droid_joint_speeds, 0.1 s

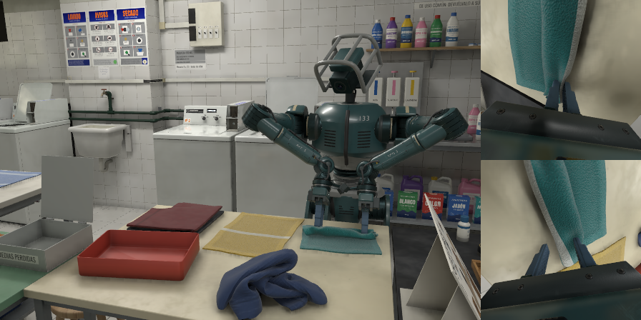R joints 106 17 -127 124 58 -64 27, 396 -67 854, 43 -1 -90, 90 0 43, 48. L joints 105 22 -129 126 55 -64 27, 391 88 845, 41 1 -91, -91 -1 -41, 9. Torso joints 372. Base. Camera 1801 116 1397, -93 -31 -22, -31 95 -2

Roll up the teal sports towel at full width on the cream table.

[-0.01, -0.03, -0.02, -0.12, 0.16, 0.11, -0.14, 0.71, 0.01, 0.01, 0.00, 0.01, 0.01, 0.00, 0.00, 0.96, -0.003, 0.000, 0.000, 0.00]
